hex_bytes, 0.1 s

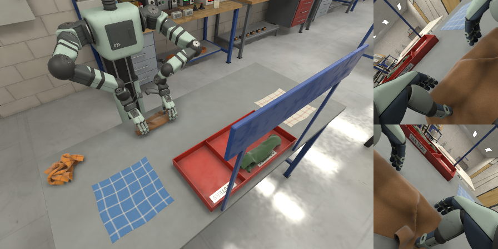R -244 746 705, 8 100 5, 59 0 -81, 72, tips 13 -3 105, 18 81 105, 4 82 105, -11 82 102. L -119 746 797, -8 99 -7, -59 0 81, 58, tips 13 -8 106, 17 -79 107, 3 -78 105, -11 -83 102. Base. Camera 770, -1 72 69, 100 1 0

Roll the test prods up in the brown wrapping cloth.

80080080080080080019E8008008008008008008008008008008008008008008008008008001A2800800800800800800800800800800800800800800800
